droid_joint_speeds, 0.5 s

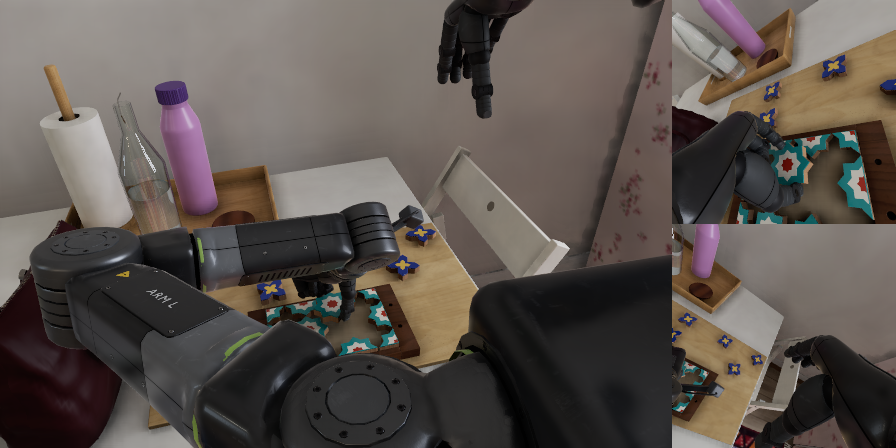R joints 130 14 -77 97 -93 102 -98, 437 22 409, 0 0 -100, 100 0 0, 96, tips 15 -12 123, 21 106 124, 4 106 125, -13 107 122, -28 104 102. L joints 91 45 -99 122 43 -94 110, 473 197 66, 1 0 -100, -86 -51 -1, 29, tips 15 -16 124, 15 -76 126, 7 -45 63, -10 -42 56, -22 -42 51. Torso joints 206. Base. Camera -105 248 621, 82 -9 -57, -15 -99 -6

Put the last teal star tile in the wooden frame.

[0.00, 0.00, 0.00, 0.00, 0.00, 0.00, 0.00, 0.00, 0.000, 0.000, 0.000, 0.000, 0.000, 0.000, 0.000, 0.000, 0.000, 0.000, 0.000, 0.000, 0.000, 0.000, 0.000, -0.03, -0.05, -0.02, 0.06, -0.04, 0.01, 0.02, 0.85, 0.000, 0.000, 0.000, 0.000, 0.000, 0.000, 0.000, 0.000, 0.000, 0.000, 0.000, 0.000, 0.000, 0.000, 0.000, -0.001, 0.000, 0.000, 0.000]
